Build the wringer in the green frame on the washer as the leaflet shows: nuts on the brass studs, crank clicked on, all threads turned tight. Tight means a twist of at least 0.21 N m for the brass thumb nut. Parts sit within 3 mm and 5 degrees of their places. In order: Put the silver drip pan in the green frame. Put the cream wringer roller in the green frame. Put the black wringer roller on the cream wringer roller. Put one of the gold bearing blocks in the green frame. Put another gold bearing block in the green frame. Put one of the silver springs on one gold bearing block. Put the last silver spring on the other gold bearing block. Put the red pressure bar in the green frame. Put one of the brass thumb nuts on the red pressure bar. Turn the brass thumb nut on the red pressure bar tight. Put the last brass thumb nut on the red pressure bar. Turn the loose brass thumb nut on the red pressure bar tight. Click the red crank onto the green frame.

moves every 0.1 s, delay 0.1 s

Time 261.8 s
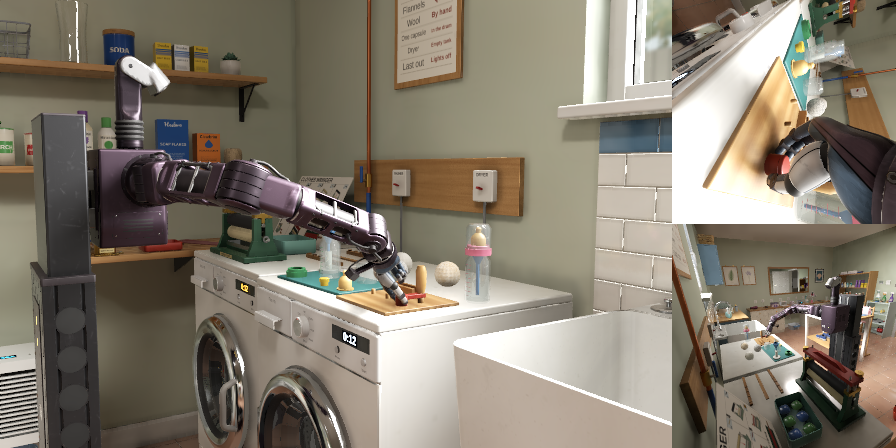C505 R536571582556582511481500598021t512522605i520556606m505556605r492534556l482533550e460509534

Rt502517495i499491497m500493497r500500498l500500498
Rt503530488i498487495m500489494
Rt504531486i498485494m500487494r500500497
Rt504531486i498484494m499486494l500500498
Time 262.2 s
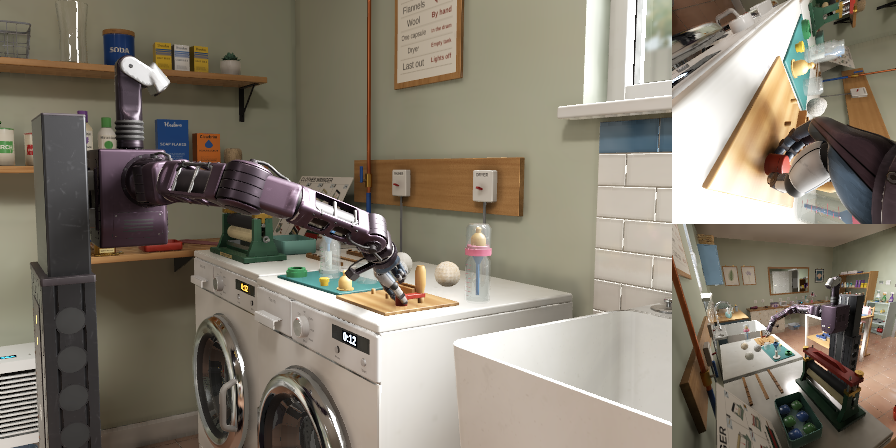C505 R536571582556582510482500598018t513523604i520554605m505554604r492534554l482533548e460509534

Rr500500498
Rr500500498l501500498
Rr500500498l501501498
R499497501
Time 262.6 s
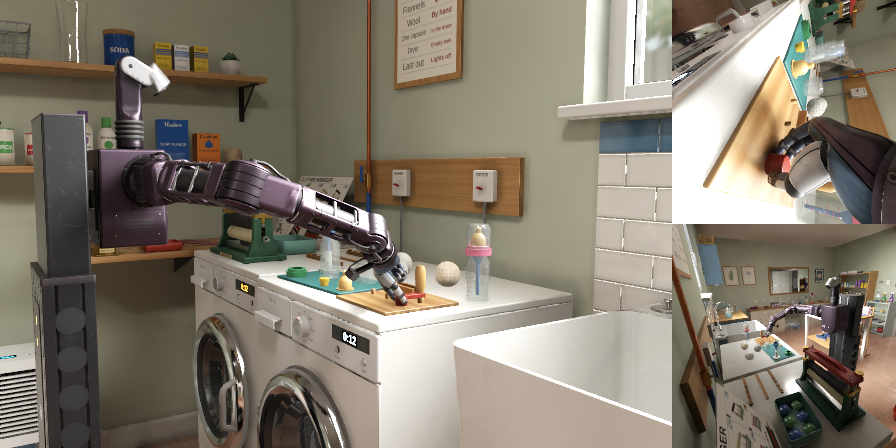C505 R536571582556582511481500598018t513524604i521554605m505554605r492534552l482533546e460509534

R499488501r500500498l500500498
R498478502
R496469506498502503500
R492464512495504506500t504530487r500501498l500501499
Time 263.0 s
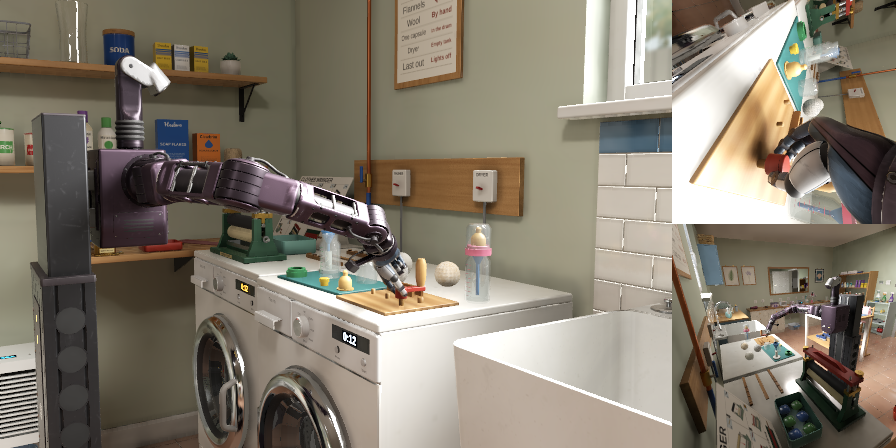C505 R536565583556582510482500598018t513524604i521554605m505554605r492534549l482533544e459509534

R483462525492507508500
R473462537489509509500
R465464545488510509500
R462468548489510509500e512479515
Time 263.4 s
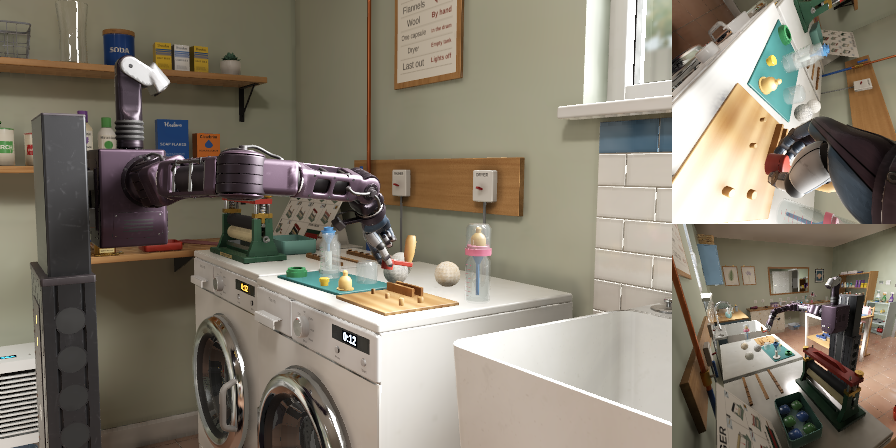C505 R528551593546589495490511599018t513524604i521554605m505554605r492535548l482535544e459504533

R461472550491511510500t504529487r499501499l500501499e515475521
R460475550492512511500e518470529
R459477551493514512500e518469534
R459479551495515512500e517468539
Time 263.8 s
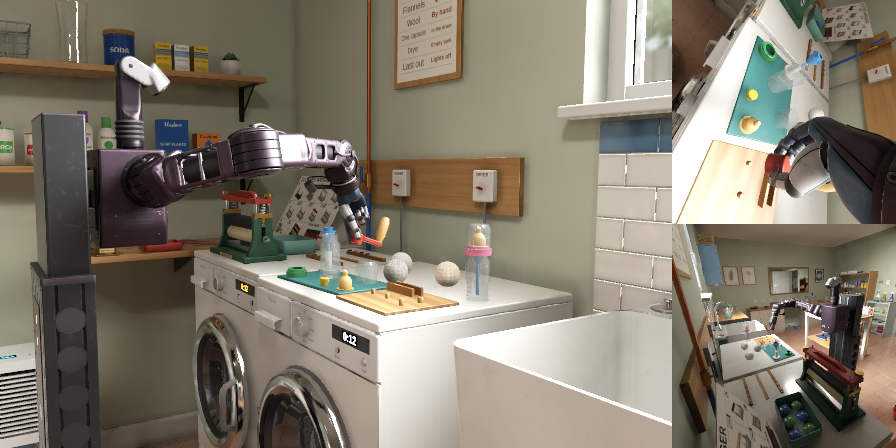C505 R511540613531592476503524597018t512524604i521554605m505554605r491535547l482535543e465494542

R459482553497516512500e515470543
R459483553498516513500e512471545
R459486553500518514500e510476547
R460489554501519515500e507480546
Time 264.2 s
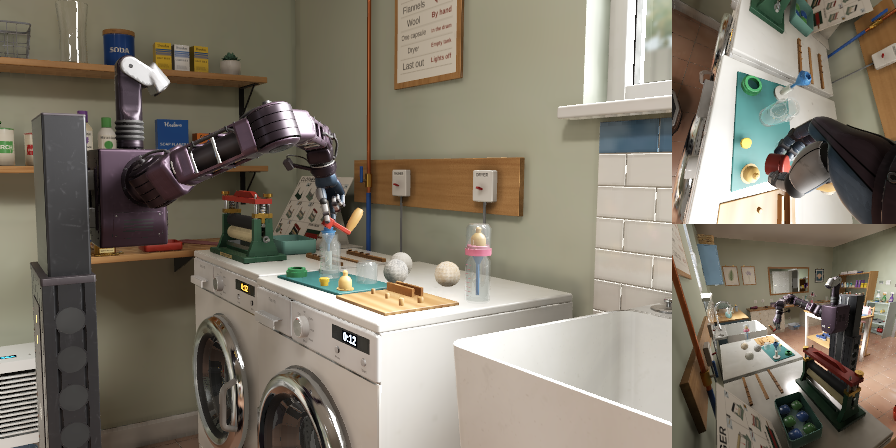C505 R494533633509594467520531593018t512524604i521554605m505554605r491535547l482536543e471481559

R461493554503521516500e506485545
R462495555505522516500e504489543
R464499556508523516500e503494540
R466503556510523516500e502498538
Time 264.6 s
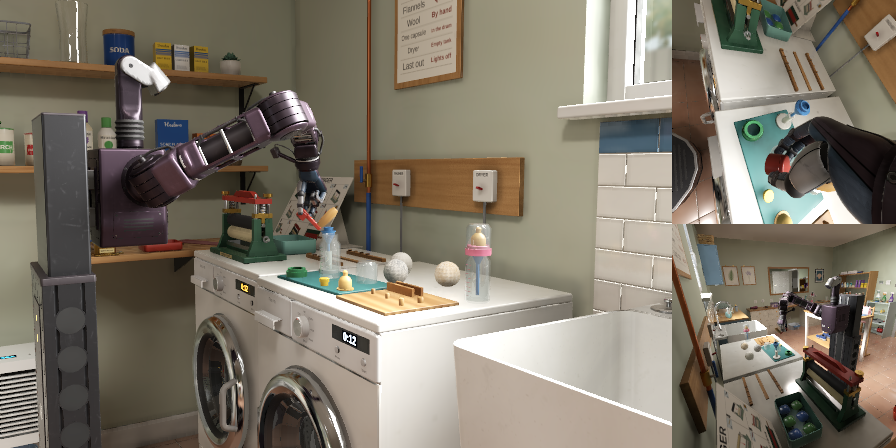C505 R478530656479594473539533586018t512524604i521554605m505554605r491535547l482536543e474474578

R469507556511523516500e502503535
R472511556512523516500e501505535
R474516558514523516500e501509535
R477520558515523515500e499510536
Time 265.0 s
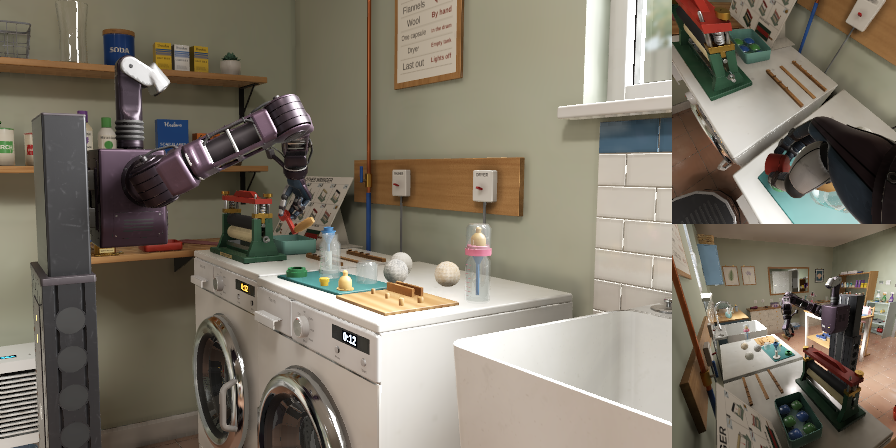C505 R465534679453588497558533575018t512524604i521554605m505554605r491535547l482536543e474474594

R480523558515522514500e497511539
R483526558515521514500e494512543
R486529558515520513500e494521543
R488531557515518512500e498538539
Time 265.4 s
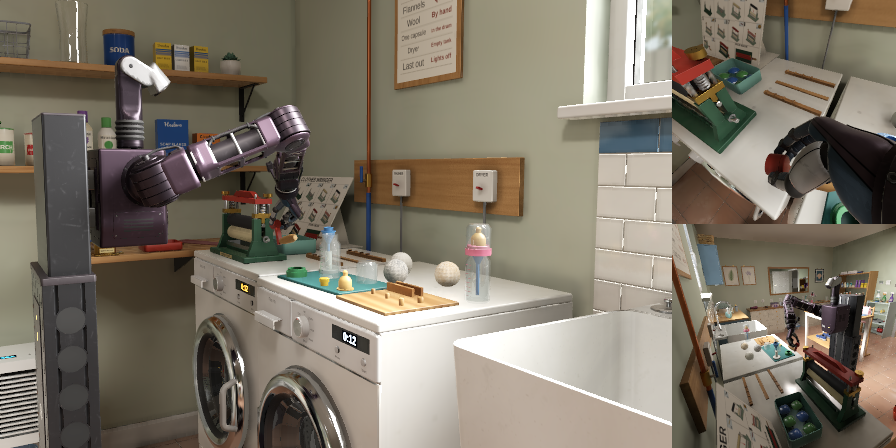C505 R457543704440575529572533562018t512524604i521554605m504554605r491535547l482536543e473479611

R490529552514516510500e500551534
R492525546512514508500e498550528
R494520536509511506500e495540522
R495514527506508504500
